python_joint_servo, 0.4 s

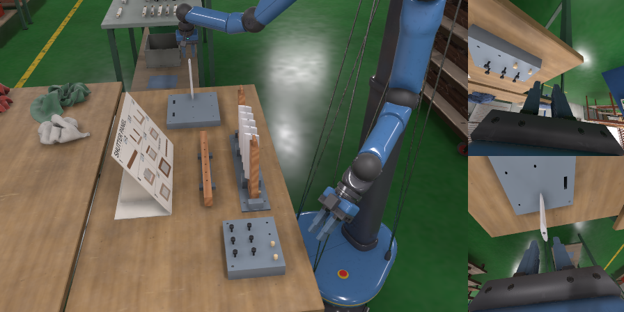R joints 52 39 56 -17 -84 58, 409 -743 250, -12 -32 -94, 94 -33 0, 30. L joints 32 -13 99 23 -50 -36, 453 374 142, 66 7 -75, -10 99 0, 24. Torso joints 845. Base. Camera 986 1000 982, -34 -74 -59, -90 43 -2
right.servo_j([0.908, 0.683, 0.970, -0.298, -1.464, 1.007])
right.gripper.move(0.030)
left.servo_j([0.565, -0.231, 1.732, 0.398, -0.867, -0.620])
left.gripper.move(0.024)
torso.move(0.845)
base.move(0.000, 0.000, 0.000)

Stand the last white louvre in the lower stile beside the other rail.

right.servo_j([0.909, 0.682, 0.926, -0.296, -1.419, 1.020])
